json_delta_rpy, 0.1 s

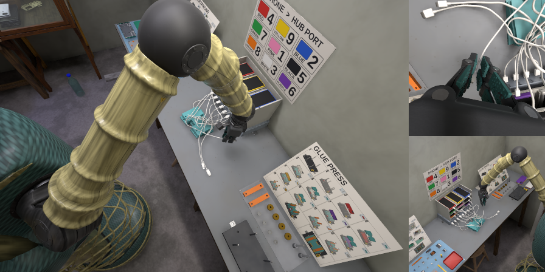R 673 -390 104, -3 5 -100, 85 52 0, 11. Base. Camera 191 -501 943, 44 21 -87, 59 -80 10

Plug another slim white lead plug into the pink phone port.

{"arm": {"position": {"x": 0.1, "y": 7.7, "z": 17.4}, "rotation": {"roll": -0.1, "pitch": 0.3, "yaw": 1.1}, "grip": 0.05}}
